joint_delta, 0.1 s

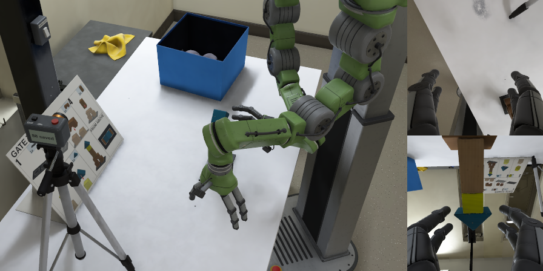R joints -84 -16 31 64 22 165 118, 319 -19 227, 82 -57 -2, 57 82 0, 89, tips 19 -52 146, 18 53 147, -18 52 147, -18 -53 146. L joints 16 -16 75 53 122 146 -132, 479 314 251, 0 0 -100, 53 -84 0, 126, tips 18 74 147, 18 -74 147, -18 -74 147, -18 74 147. Torso joints 796. Base. Camera 786 1124 1297, -23 -70 -67, -95 30 1

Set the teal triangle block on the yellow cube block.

R488438703293555503581499t500500500i500500500m500500500r500500500 L500502474514517478517500 T511 B500500500
